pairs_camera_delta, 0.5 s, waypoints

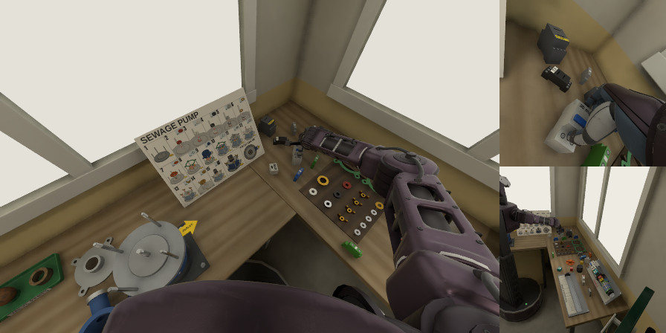R 215 -72 778, 0 56 83, 19 -82 55, 28, tips 13 10 105, 13 65 106, 5 37 61, -8 34 54, -18 33 49. Base. Camera 662, 0 -56 -83

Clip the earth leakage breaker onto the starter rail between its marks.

position x=+1 y=-21 z=-44 grip=-16 thumb thumb_x=+1 thumb_y=+17 thumb_z=-3 index index_x=+2 index_y=-16 index_z=-3 middle middle_x=+0 middle_y=+0 middle_z=-4 ring ring_x=+0 ring_y=+0 ring_z=-3 little little_x=+0 little_y=+0 little_z=-3 | base forward=+0 left=+0 turn_left=+0.0
